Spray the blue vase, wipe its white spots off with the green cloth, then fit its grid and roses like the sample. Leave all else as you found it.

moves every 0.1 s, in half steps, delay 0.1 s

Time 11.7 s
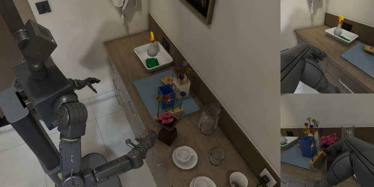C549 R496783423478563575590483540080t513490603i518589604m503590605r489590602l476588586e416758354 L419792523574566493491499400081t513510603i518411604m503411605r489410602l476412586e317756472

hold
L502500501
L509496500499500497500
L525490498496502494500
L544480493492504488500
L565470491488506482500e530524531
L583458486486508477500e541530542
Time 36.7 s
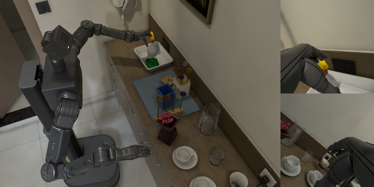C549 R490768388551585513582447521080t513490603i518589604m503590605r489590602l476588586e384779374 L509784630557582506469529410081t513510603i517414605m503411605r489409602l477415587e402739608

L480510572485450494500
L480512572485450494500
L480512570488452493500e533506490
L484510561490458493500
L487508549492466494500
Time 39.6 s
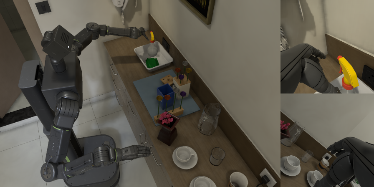C549 R490768388551585513582447521080t513490603i518589604m503590605r489590602l476588586e383778374 L504788652556580523517516403060t513510603i513412604m505463563r491466558l482468552e411742605

L531536514500504500500r500500499
L536546518500504500500r500500499
L536548518l500499499
L533548514500502500500
L528544512
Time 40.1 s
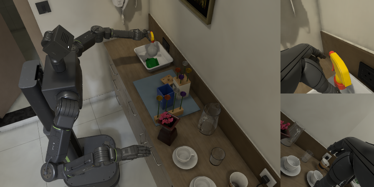C549 R490768388551585513582447521080t513490603i518589604m503590605r489590602l476588586e383778374 L511796655556580522515516402060t513510603i513412604m505463563r492466556l482468550e418745602

L526540509
L519532506
L512520503
hold
hold
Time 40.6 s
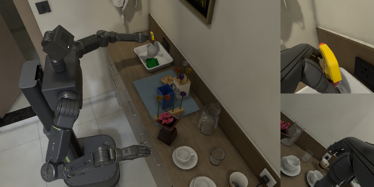C549 R490768388551585513582447521080t513490603i518589604m503590605r489590602l476588586e383778374 L515803656556580521515516402060t513510603i513412604m505463563r492466556l482467550e427750595

Lt500496501i499505501
hold
Lt500496501i500505501
Lt500494500i500502499
Lt500494500i500498499
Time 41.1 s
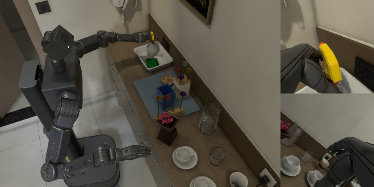C549 R490768388551585513582447521080t513490603i518589604m503590605r489590602l476588586e383778374 L515803657556580522515516402052t513506604i513421607m505463563r492466556l482467550e428751595

Li500494498
Lt500495500
Lt500495500
Lt500495500
Lt500495500
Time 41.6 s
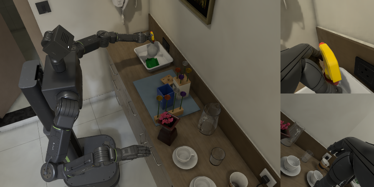C549 R490768388551585513582447521080t513490603i518589604m503590605r489590602l476588586e383778374 L515803657556580522515516402044t513498604i513419606m505463563r492466556l482467550e428751595

Lt500495500
Lt500496500
Lt500496500
hold
Lt500497500
hold
Lt500501500i500497499
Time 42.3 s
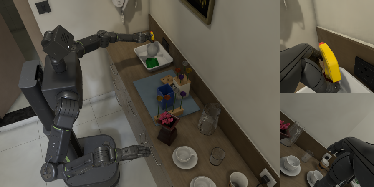C549 R490768388551585513582447521080t513490603i518589604m503590605r489590602l476588586e383778374 L515803656556580522515516402037t513491604i513418606m505463563r492466556l482467550e428751595

Lt500496500i500502501m500500499r500500499
Lt500492500i500507502m500500497r500500497l500500498
Lt500491499i500508501
Lt500491499i500507501m500500497
Lm500500497r500500498l501500498
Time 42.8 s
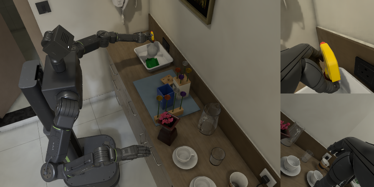C549 R490768388551585513582447521080t513490603i518589604m503590605r489590602l476588586e383778374 L515803657556580522515516402034t513489604i513423607m505463560r492466553l482467548e428751595

Lr500500498
Lt500490499i500503500m500500497r500500498l501500498
Lr500500498l500500498
hold
L498494499t500489499i500505501m500500498r500500498l500500498
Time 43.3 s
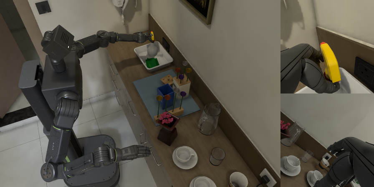C549 R490768388551585513582447521080t513490603i518589604m503590605r489590602l476588586e383778374 L515803657556580522515516402034t513489604i513423607m505463556r492467551l483467546e428751595

L498470499t500488499i500506501m500500498r500499498l500499498
L498442499t501487498i501507500m500500498
L498414499m500499498
L496400494500502500500i500509500r500499499l500499499e475454528
L490402472497508501500t503488498i500512500e459452534
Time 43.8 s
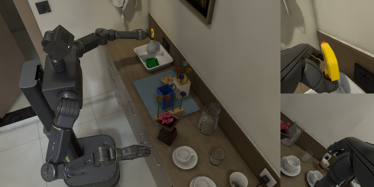C549 R490768388551585513582447521080t513490603i518589604m503590605r489590602l476588586e383778374 L516795657556580522515516402031t512486604i513422606m505463554r492466548l482466543e426748597

L483414445495516502500e441454540
L475434413494524504500e428462541
L468452388491532505500t501488498i500511500r499499499
L466466372491536507500
L465472365489540506500
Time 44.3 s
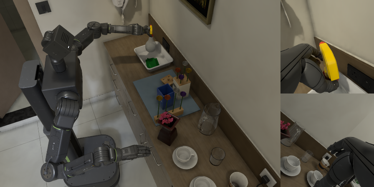C549 R490768388551585513582447521080t513490603i518589604m503590605r489590602l476588586e383778374 L512781643556582511502513401030t513486604i512424606m505462553r492465547l482465543e414739605

L464478362489540506500
L464484362489540506500t502487498i501512500
L464490362488540508500
L464494362488540508500
L467498361488540508500
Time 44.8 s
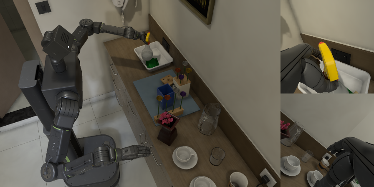C549 R490768388551585513582447521080t513490603i518589604m503590605r489590602l476588586e383778374 L505777615553584491475506403029t512485604i512425606m505462553r491464547l482465543e402736609

L467502361489540506500
L467508361489540506500
L467512361488540508500e492492503
L466516363488540508500
L466520363490540509500
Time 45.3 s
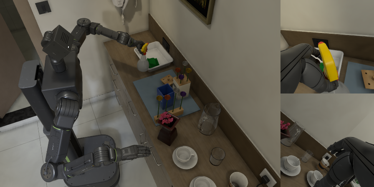C549 R490768388551585513582447521080t513490603i518589604m503590605r489590602l476588586e384778374 L498779587544585472450497413029t512485604i512425606m505462553r491464547l482465543e397735609

L466526363490540509500
L468530364489540506500
L469534365489540506500
L469538366489538506500
L469542366488538508500
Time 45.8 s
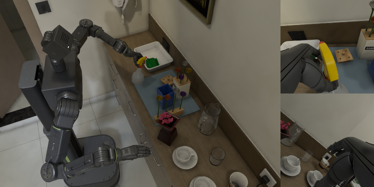C549 R490768388551585513582447521080t513490603i518589604m503590605r489590602l476588586e383778374 L491784560530585457429490430029t512485604i512424606m505462553r491464547l482465543e400737609

L468544368488538508500
L469548371489538506500e552532481
L468552373491538507500e559534475
L470556374491536507500
L469558375491536507500
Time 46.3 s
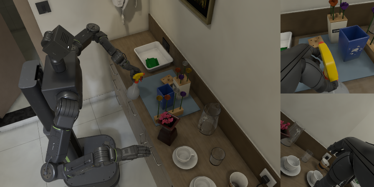C549 R490768388551585513582447521080t513490603i518589604m503590605r489590602l476588586e383778374 L484794533513582445414482452029t512485604i512424606m505462553r491464547l482465543e410743605

L471562376491534507500
L471562381491534507500
L474556395491530505500
L478546416493524506500e543538462
L485528445495516502500e528520475
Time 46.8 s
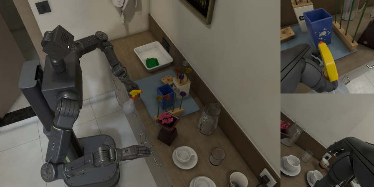C549 R490768388551585513582447520080t513490603i518589604m503590605r489590602l476588586e383778374 L478807509496579439407475474029t512485604i512424606m505462553r491464547l482465543e422754597

Lt504488498
hold
hold
hold
hold
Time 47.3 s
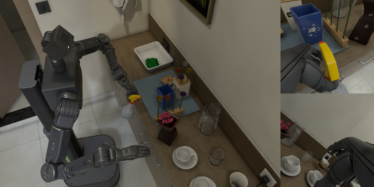C549 R490768388551585513582447520080t513490603i518589604m503590605r489590602l476588586e383778374 L477809504493578438406475479029t513485604i512424606m505462553r491464547l482465543e426757594

hold
hold
L498498504
hold
hold
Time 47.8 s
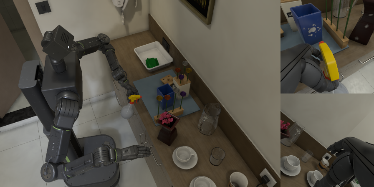C549 R490768388551585513582447520080t513490603i518589604m503590605r489590602l476588586e383778374 L477810504493578438406475479029t513485604i512424606m505462553r491464547l482465543e426757594

hold
L497498501
hold
hold
Lt502481496i501519499
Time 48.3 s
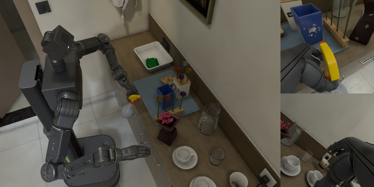C549 R490768388551585513582447520080t513490603i518589604m503590605r489590602l476588586e383778374 L477810504493578438406475479029t513485604i512424606m505462553r491464547l482465543e426757594

Lt503477494i502524498
Lt503475493i502525497
Lt504476493i502525497
Lt504476493i502525496
hold
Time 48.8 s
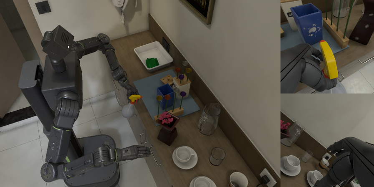C549 R490768388551585513582447520080t513490603i518589604m503590605r489590602l476588586e383778374 L477810504493578438406475479022t512480604i513428606m505462553r491464547l482465543e425757594

Li501525496
hold
hold
hold
hold
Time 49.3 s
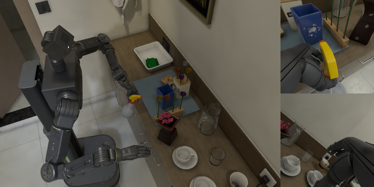C549 R490768388551585513582447520080t513490603i518589604m503590605r489590602l476588586e383778374 L477810504493578438406474479022t513480604i512429606m505462553r491464547l482465543e425757594

hold
hold
hold
hold
hold
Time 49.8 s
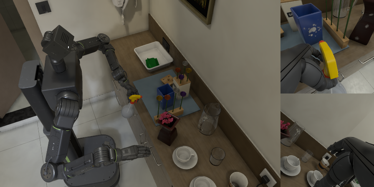C549 R490768388551585513582447520080t513490603i518589604m503590605r489590602l476588586e383778374 L477810504493578438406475479022t513480604i512429606m505462553r491464547l482465543e425757594

hold
hold
hold
hold
hold
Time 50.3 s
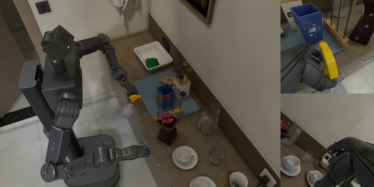C549 R490768388551585513582447520080t513490603i518589604m503590605r489590602l476588586e383778374 L477810504493578438406475479022t513480604i512429606m505462553r491464547l482465543e425757594

hold
hold
L499496506
L504482530502492501500t503479494i503521498
L509464559503484497500t502481495i502518498
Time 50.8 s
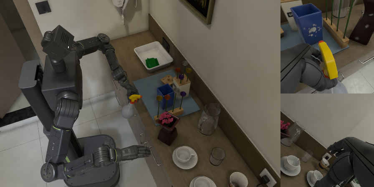C549 R490768388551585513582447520080t513490603i518589604m503590605r489590602l476588586e383778374 L477809505493578438406474479022t513480604i512429606m505462553r491464547l482465543e425757594

L516446588506474496500t503483495i502516498
L520436609507470494500t503485496i501515499
L523434619509466495500
L525434624509466495500t503486497i500515499
L526436625509464495500t503487497i500515499
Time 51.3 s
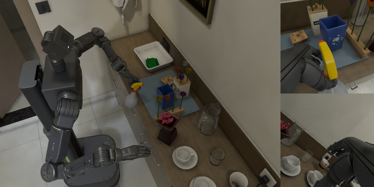C549 R490768388551585513582447520080t513490603i518589604m503590605r489590602l476588586e383778374 L481799523506581442411478461024t512481604i513427606m505462553r491464547l482465543e417749601

L526440627509464493500e442452529
L525444629509464493500e447454523
L525448629509464493500i501514500e447458521
L527450629509464493500
L527454629509464493500
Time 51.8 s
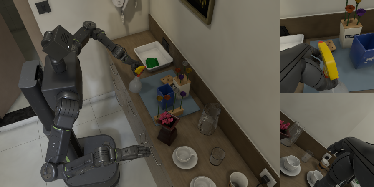C549 R490768388551585513582447520080t513490603i518589604m503590605r489590602l476588586e383778374 L488788549523584450422485439025t513482605i512426606m505462553r491464547l482465543e405740607

L528458632511462494500
L528462632511462494500
L528466632511462494500
L527470634509462493500
L527476634509462493500t501487497
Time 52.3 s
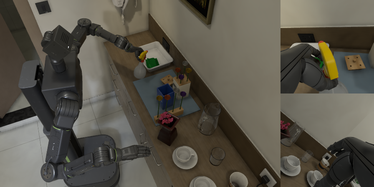C549 R490768388551585513582447521080t513490603i518589604m503590605r489590602l476588586e384779374 L495781576538585464440493420026t513482605i512425606m505462553r491464547l482465543e398735609

L527480634509460493500
L529484635511460494500
L529488635512460492500e516498498
L531494635512460492500
L530498633512460492500
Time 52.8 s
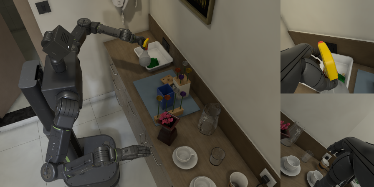C549 R490768388551585513582447521080t513490603i518589604m503590605r489590602l476588586e384778374 L502777604549585482464501407026t513482605i512425606m505462553r491464547l482465543e398735609

L530502633511460494500
L530506633511460494500
L531512634512462492500
L532516632512462492500
L530520631512462492500e572520475
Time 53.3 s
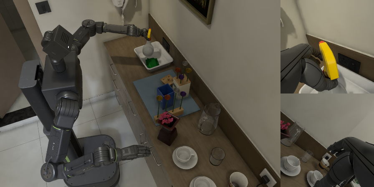C549 R490768388551585513582447521080t513490603i518589604m503590605r489590602l476588586e383778374 L509779632555583502490509401026t513482605i512425606m505462553r491464547l482465543e405737608

L530526626512462492500e584522467
L524542606511466494500e587528461
L518562580509474495500e579534458
L511580546
L504588521
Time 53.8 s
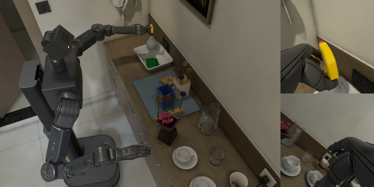C549 R490768388551585513582447521080t513490603i518589604m503590605r489590602l476588586e383778374 L515787655556581519513515402026t513482605i512425606m505462553r491464547l482465543e420742601

L500580504
L499564497
L500548496
L499534497
L499520497
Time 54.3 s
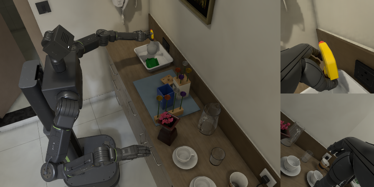C549 R490768388551585513582447521080t513490603i518589604m503590605r489590602l476588586e383778374 L515801657556580521514515402026t513482605i512425606m505462553r491464547l482465543e427749596

L497508497
Lt501486497i501516499
hold
L498498499500498500500
hold
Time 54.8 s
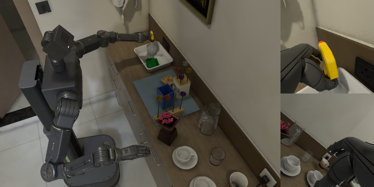C549 R490768388551585513582447521080t513490603i518589604m503590605r489590602l476588586e383778374 L515803657556580521515516402026t513482604i512426605m505462553r491464547l482465543e428750595

hold
hold
L498500499t500493498i501507500
Lt500499500i501500500
Lt500501500i500499500
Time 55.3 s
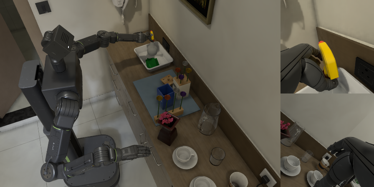C549 R490768388551585513582447521080t513490603i518589604m503590605r489590602l476588586e383778374 L515803657556580522515516402028t513483604i512424605m505462553r491464547l482465543e429750594

Lt500501500
Lt500501500i499503501
Lt500501500i500502501
Lt500513500i500496501m500501503r500500502l500500502
Lt500523499i501491498m500500505r500501503l500501502
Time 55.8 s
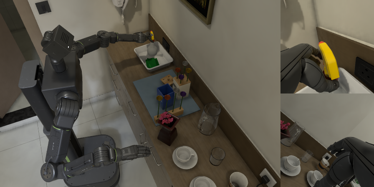C549 R490768388551585513582447521080t513490603i518589604m503590605r489590602l476588586e383778374 L515803657556580522515516402033t513487605i512419605m505462553r491464547l482465543e429751594

Lt500524498i501490497m500500505r500501506l501502505
Lt500514498i501495498m500500505r500501505l500501503
Li500499500m500501504
Lm500501504l500500501
Lr500500502l500500501
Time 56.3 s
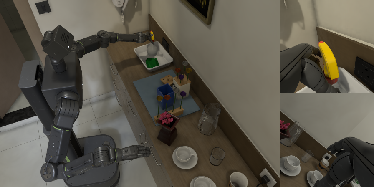C549 R490768388551585513582447521080t513490603i518589604m503590605r489590602l476588586e383778374 L516804657556580522515516402061t513510603i513410603m505463560r491466553l481467547e429751594

Li500501501
Ll501500501
Ll501500501
Ll501500501
Ll500500501
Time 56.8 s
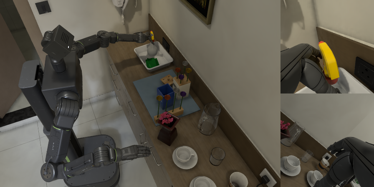C549 R490768388551585513582447521080t513490603i518589604m503590605r489590602l476588586e383778374 L515804657556580522515516402060t513510603i513413604m505464562r491466555l482467549e429751594

Ll500500501
hold
hold
hold
hold
